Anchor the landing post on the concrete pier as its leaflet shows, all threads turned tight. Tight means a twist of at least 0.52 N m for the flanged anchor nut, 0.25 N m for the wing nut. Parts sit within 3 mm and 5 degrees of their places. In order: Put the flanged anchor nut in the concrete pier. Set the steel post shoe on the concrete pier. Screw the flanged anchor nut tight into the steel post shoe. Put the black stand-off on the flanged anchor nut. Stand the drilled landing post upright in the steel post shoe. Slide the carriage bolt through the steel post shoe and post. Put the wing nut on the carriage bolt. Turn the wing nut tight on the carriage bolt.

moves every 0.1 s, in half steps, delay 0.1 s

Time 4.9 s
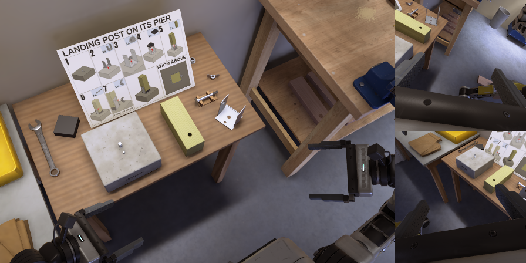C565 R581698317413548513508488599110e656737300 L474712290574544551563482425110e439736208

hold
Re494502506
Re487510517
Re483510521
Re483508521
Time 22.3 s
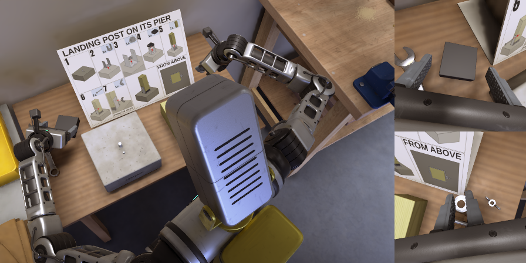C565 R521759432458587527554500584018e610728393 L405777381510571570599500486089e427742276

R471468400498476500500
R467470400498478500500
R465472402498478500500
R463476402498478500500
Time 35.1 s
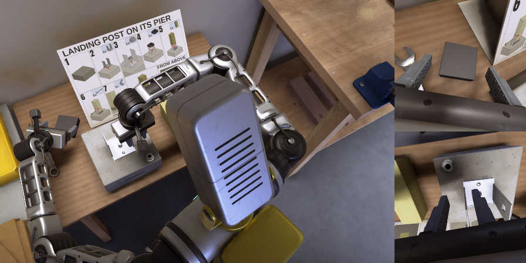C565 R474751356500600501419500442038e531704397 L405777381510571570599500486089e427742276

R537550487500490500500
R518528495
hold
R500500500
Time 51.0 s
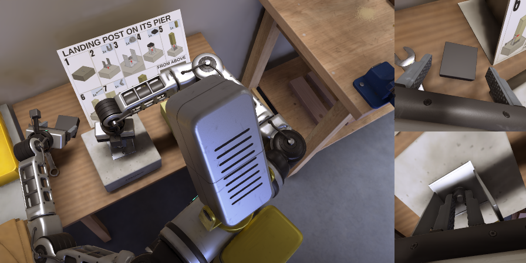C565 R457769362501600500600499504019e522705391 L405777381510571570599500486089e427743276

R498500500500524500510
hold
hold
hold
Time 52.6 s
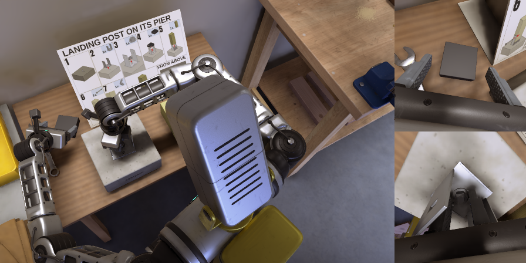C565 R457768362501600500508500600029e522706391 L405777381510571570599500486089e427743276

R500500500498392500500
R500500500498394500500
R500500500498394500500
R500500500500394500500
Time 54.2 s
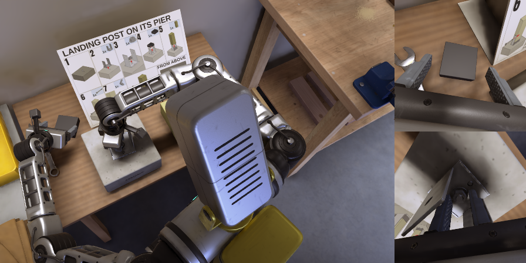C565 R457768362501600500501500400029e522708391 L405777381510571570599500486089e427743276

R500500500500478500500
hold
hold
R500500500500502500487
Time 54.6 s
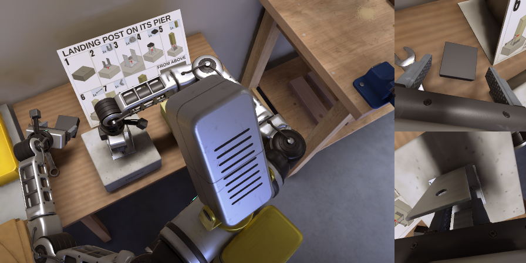C565 R457768362501600500529500404029e522708391 L405777381510571570599500486089e427743276

hold
hold
hold
R502500498500506500500
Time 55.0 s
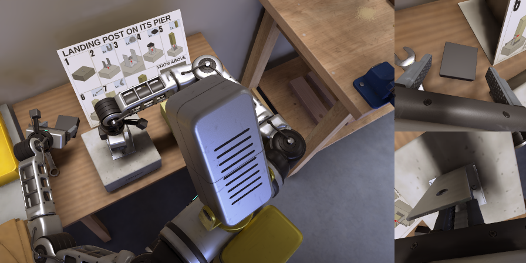C565 R457768362501600500528500404018e522708391 L405777381510571570599500486089e427743276

R502500498500544500500
R502500498500584500500e498490500
R502500498500604500500
R502500498500608500500
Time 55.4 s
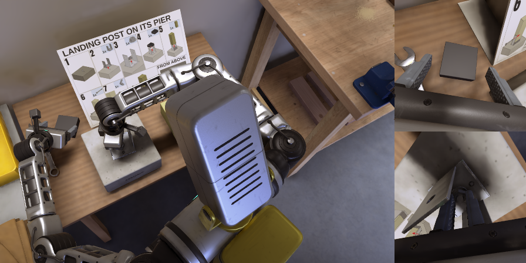C565 R457768362501600500487500401018e522707391 L405777381510571570599500486089e427743276

R502500498500608500500
R500500496500608500500
R500500496500608500500
R500500496500608500500
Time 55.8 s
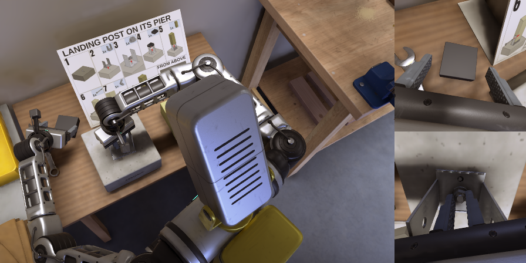C565 R457768362501600500419501441018e522706391 L405777381510571570599500486089e427743276

R500500496500608500500
R500500496500608500500
R500500496500608500500
R498500496500608500500
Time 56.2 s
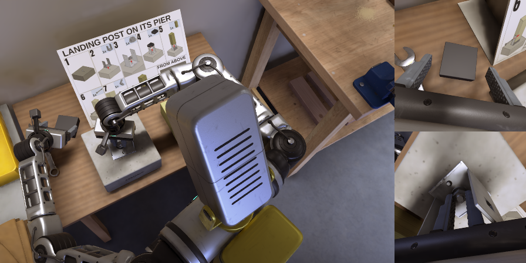C565 R457768362501600500402501518018e522706391 L405777381510571570599500486089e427743276

R498500496500608500500
R498500496500608502500
R498500496500608502500
R496500496500608502500
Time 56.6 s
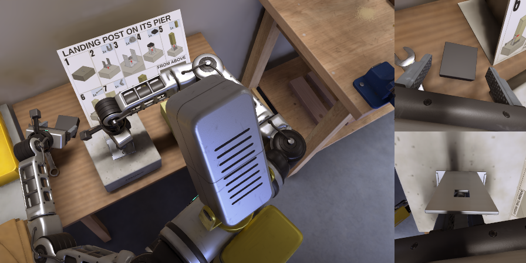C565 R457769362501600500444501583018e522706391 L405777381510571570599500486089e427743276

R496500496500608500500
R496500498502608500500
R496500498502608502500
R496500498502608502500
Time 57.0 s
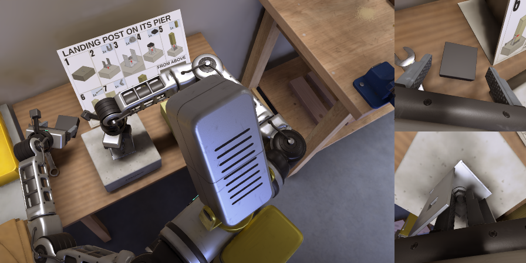C565 R457769362502600500521499598019e522706391 L405777381510571570599500486089e427743276

R496500498500608502500
R496500498500608502500
R496500500500608500500
R498500500502608500500
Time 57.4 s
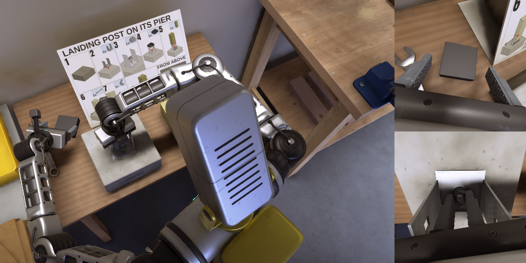C565 R457769362501600500585499553018e522706391 L405777381510571570599500486089e427743276

R498500500502610500500
R498500500500602500500
R498500500500564500500
R498500500500522500510
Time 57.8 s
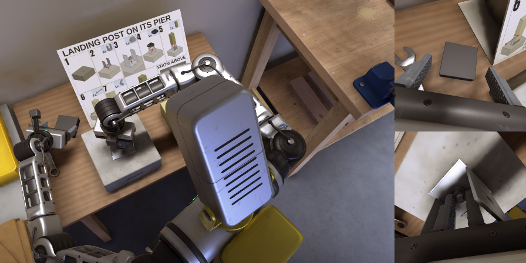C565 R457769362501600500598499481018e522706391 L405777381510571570599500486089e427743276

hold
hold
hold
R502500500500494500500
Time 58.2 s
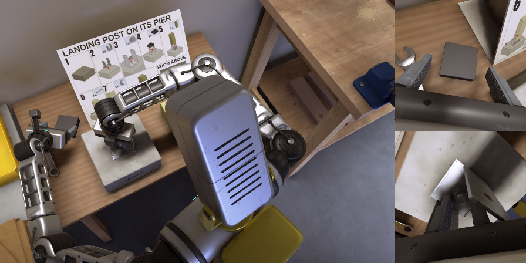C565 R457769362501600500597499477028e522706390 L405777381510571570599500486089e427743276

R502500500500458500500
R500500500498420500500
R500500500498402500500
R500500500500398500500
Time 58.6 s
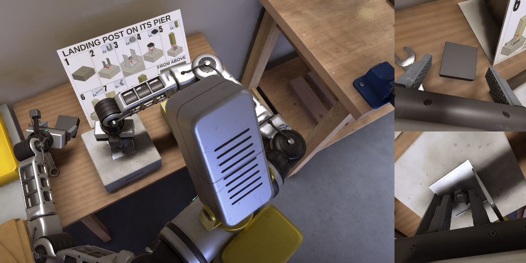C565 R457769362501600500599499517028e522706391 L405777381510571570599500486089e427743276

R500500500500398500500
R500500500498400500500
R500500500498400500500
R500500500500398500500
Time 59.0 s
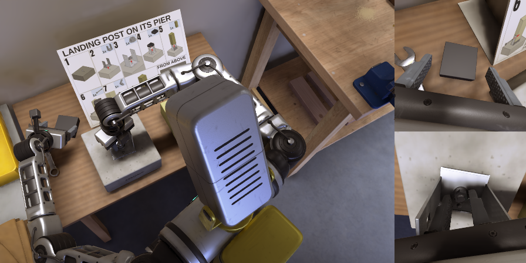C565 R457768362501600500560500580028e522706391 L405777381510571570599500486089e427743276

R500500500500398500500
R500500500498398500500
R500500500498400500500
R500500500500400500500
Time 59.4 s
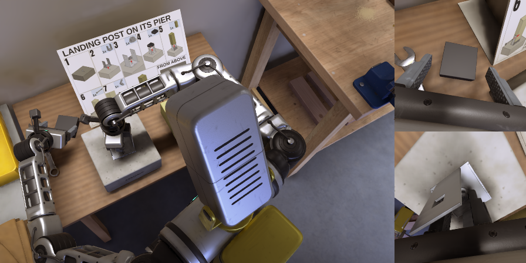C565 R457768362501600500487500599028e522707391 L405777381510571570599500486089e427743276

R500498500500398500500
R500498500498406500500
R498500500498442500500
R500500500500478500500
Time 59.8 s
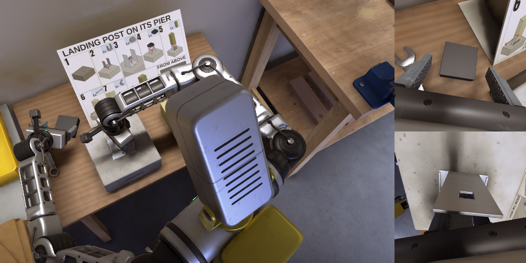C565 R457768362501600500426501568028e522707391 L405777381510571570599500486089e427743276

R500500500
hold
hold
hold
R500504500500504500497
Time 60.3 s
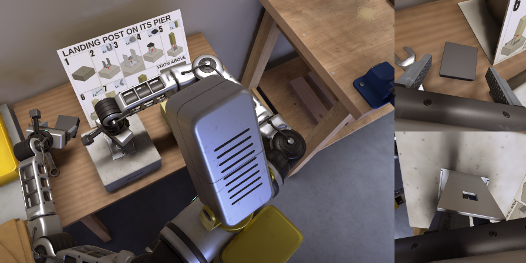C565 R457768362501600500423501564028e522707391 L405777381510571570599500486089e427743276

R500508500500504502500
R500508500
R502506500500498500500
hold
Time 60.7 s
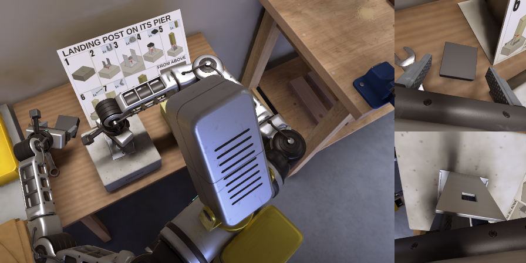C565 R456769362499600500424499565025e522707391 L405777381510571570599500486089e427743276

hold
R502506500500498498487
hold
hold
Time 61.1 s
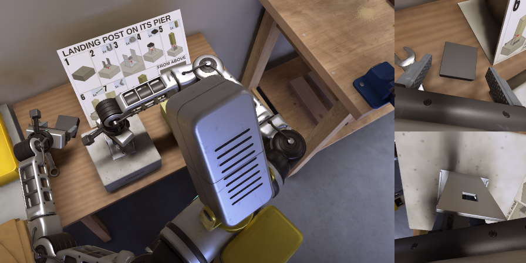C565 R457769361499600500424500564021e522707391 L405777381510571570599500486089e427743276

R502506502500500498500
R502506502500506498500
R502506502500540498500
R502506502500578498500e500492500
R502506502498596498500
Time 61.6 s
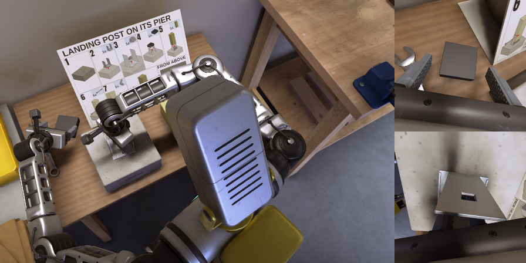C565 R457769361499600501431499573021e522707391 L405777381510571570599500486089e427743276

R502506500498590498500
R502506500498556498500
R502506500500516498510 L500500500
R502506500500466500506
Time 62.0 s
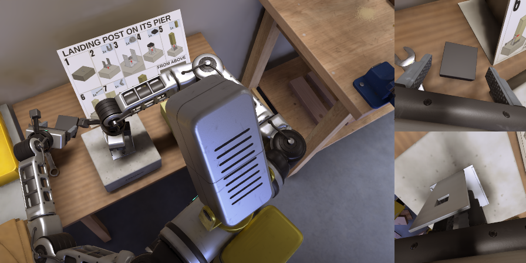C565 R456769362500600500483500599020e522706391 L405777381510571570599500486089e427743276

R502504500498424500500
R502500500498408500500
R500500500500412500500
R500500500500444500500
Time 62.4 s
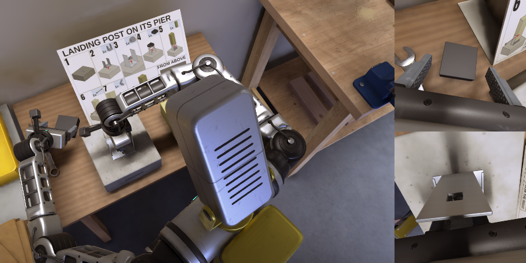C565 R457770362500600500442500582026e522707391 L405777381510571570599500486089e427743276

R500500500500486500486
R500500498500536500500
R500500500500576500500
R500500500500592500500
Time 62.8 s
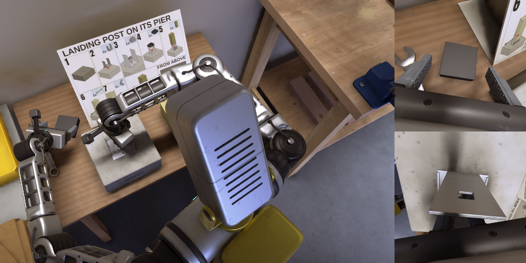C565 R457770362500600500432500574019e522707391 L405777381510571570599500486089e427743276

R500500500500588500500
R500500500500556500500
R500500498500514500510
R500500498500464500508
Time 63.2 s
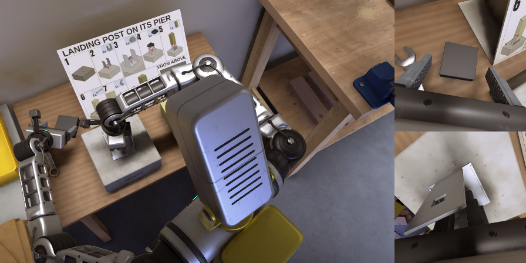C565 R457770362500600500484500599018e522707391 L405777381510571570599500486089e427743276

R500500500500424500500
R500500502500408500500
R500500500500412500500
R500500500500444500500
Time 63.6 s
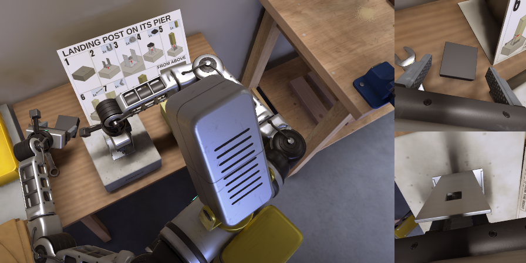C565 R457770362500600500442500581026e522707391 L405777381510571570599500486089e427743276

R500500500500486500486
R500500500500536500500
R500500500500576498500
R500500500500594498500
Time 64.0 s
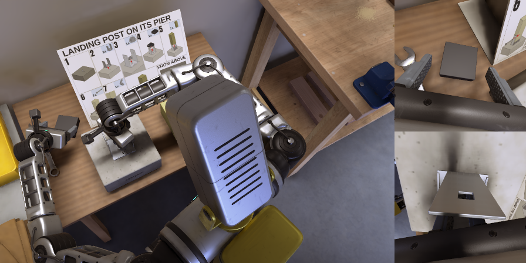C565 R457770362500600500432500573020e522707391 L405777381510571570599500486089e427743276

R500500500500588500500
R500500500500556500500
R500500500500514500510
R500500500500464500506
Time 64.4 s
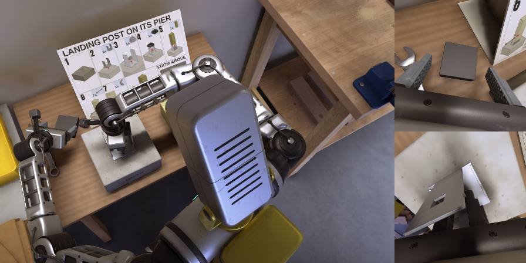C565 R457770362500600500484500599020e522707391 L405777381510571570599500486089e427743276

R500500500500424500500
R500500500500408500500
R500500500500412500500
R500500500500444500500
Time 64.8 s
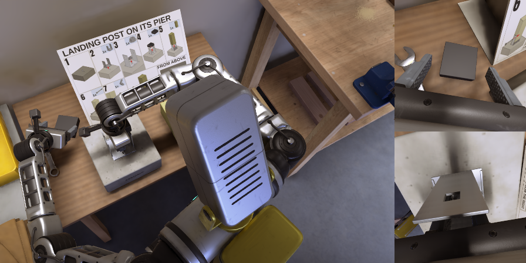C565 R457770362500600500442500582026e522707391 L405777381510571570599500486089e427743276

R500500500500486500486
R500500500500536500500
R500500500500576500500
R500500500500592500500
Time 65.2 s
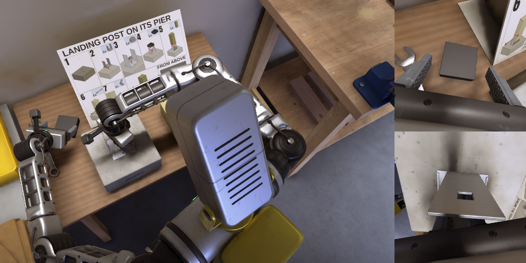C565 R457770362500600500432500573020e522707391 L405777381510571570599500486089e427743276

R500500500500588500500
R500500500500556500500
R500498500500514500510
R500498498500464500506
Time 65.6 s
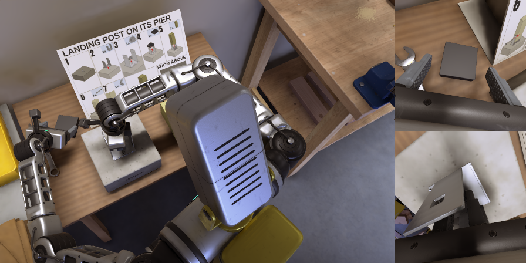C565 R457770362500600500484500599020e522708391 L405777381510571570599500486089e427743276

R500498498500424500500
R500500500500408500500
R500500500500412500500
R500500500500444500500
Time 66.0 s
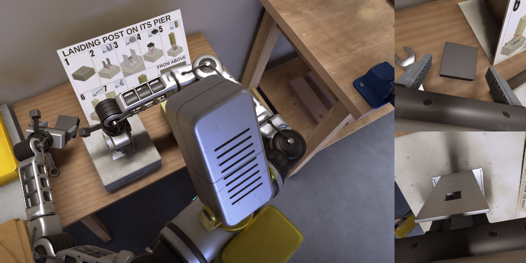C565 R457769362500600500442500582026e522708391 L405777381510571570599500486089e427743276

R500500500500486500486
R500502500500536500500
R500502500500576500500e500494500
R500502500500594500500
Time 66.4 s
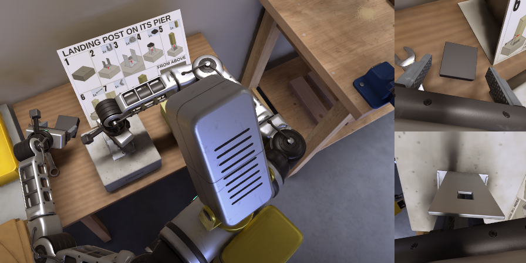C565 R457769362500600500432500573018e522708391 L405777381510571570599500486089e427743276

R500500500500588500500
R500500500500556500500
R500500500500514500510
R500500500500464500508
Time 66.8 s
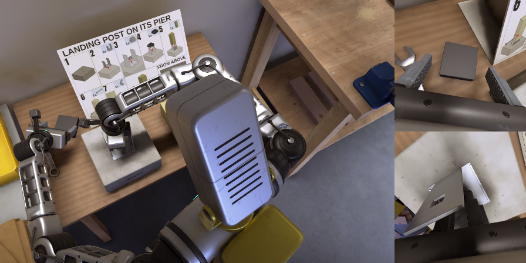C565 R457769362500600500484500599018e522707391 L405777381510571570599500486089e427742276

R500500500500424500500
R500500500500408500500
R500500500500412500500
R500500500500444500500
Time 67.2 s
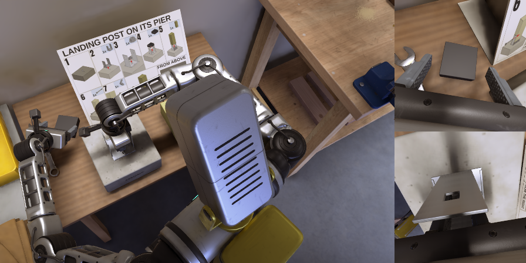C565 R457769362500600500442500582026e522707391 L405777381510571570599500486089e427742276

R500500500500486500486
R500500500500536500500
R500500500500576500500
R500500500500592500500
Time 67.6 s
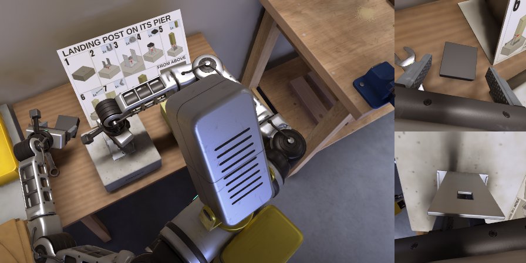C565 R457769362500600500432500573020e522707391 L405777381510571570599500486089e427742276

R500500500500588500500
R500500500500556500500
R500500500500522500500
hold
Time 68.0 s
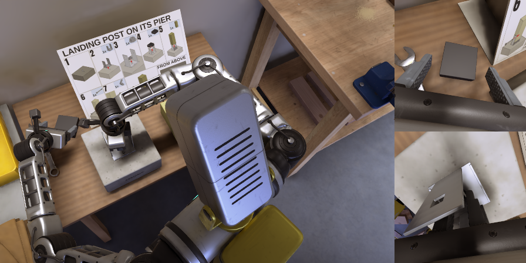C565 R457770362500600500484500599020e522707391 L405777381510571570599500486089e427742276

hold
R500500498500460500510
R500500498500420500506
R500500500500404500500
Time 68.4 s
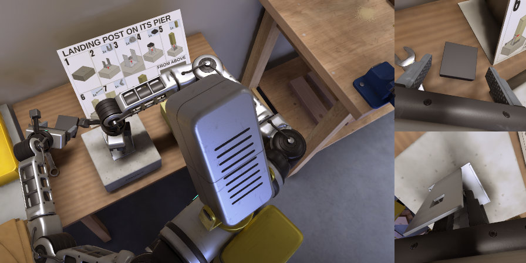C565 R457770362500600500475500597023e522707391 L405777381510571570599500486089e427742276

R500500500500410500500
R500500500500444500500
R500500500500486500486
R500500500500538500500
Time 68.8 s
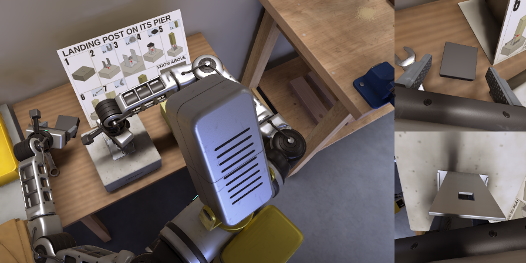C565 R457770362500600500424500566026e522707391 L405777381510571570599500486089e427742276

R500500500500578500500
R500500500500592500500
R500500500500588500500
R502500500500556500500
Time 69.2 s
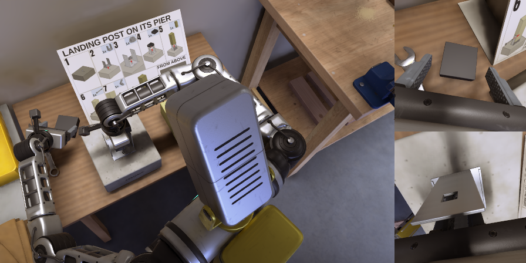C565 R457770362500600500461500592018e522707391 L405777381510571570599500486089e427742276

R502500500500514500510
R502500500500464500508
R502500500500424500500
R502500500500406500500
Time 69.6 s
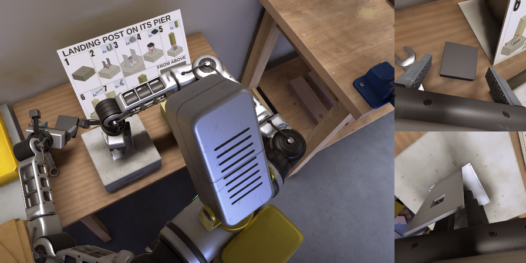C565 R457770362500600500474500597018e522708391 L405777381510571570599500486089e427742276

R502500500500408500500
R500500500500442500500
R500500500500484500486
R500500500500536500500
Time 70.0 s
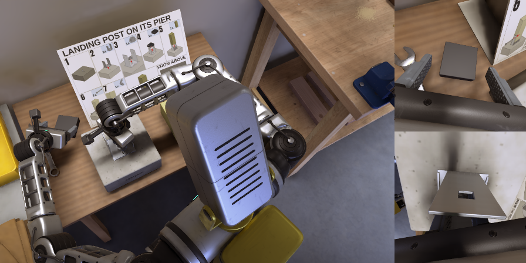C565 R457770362500600500425500566026e522708391 L405777381510571570599500486089e427742276

R500500500500576500500
R500500500500592500500e500496500
R500500500500588500500
R500500500500556500500
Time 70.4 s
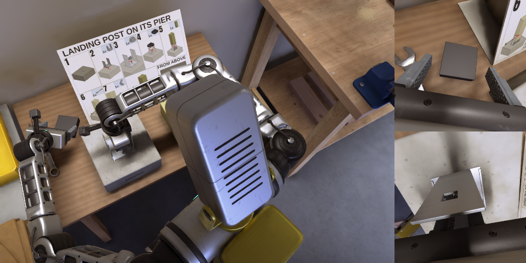C565 R457770362500600500461500592018e522707391 L405777381510571570599500486089e427742276

R500500500500514500510
R500500498500464500508
R500500498500424500500
R500500500500408500500
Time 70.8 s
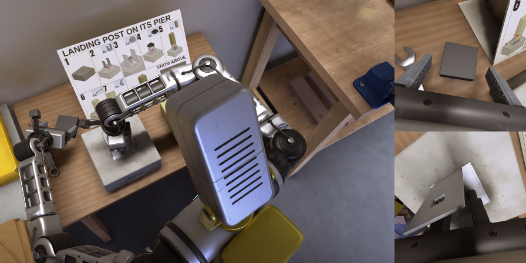C565 R457770362500600500473500596028e522707391 L405777381510571570599500486089e427742276

R500500500500412500500
R500500500500444500500
R500500500500486500486
R500500502500536500500
